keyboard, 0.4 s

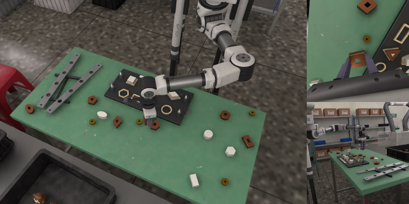R -19 927 569, 0 100 0, -19 0 98, 41. Base. Camera 1023, 0 81 58, 100 0 0

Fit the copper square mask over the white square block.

> a30 r3 w94 e12 x10
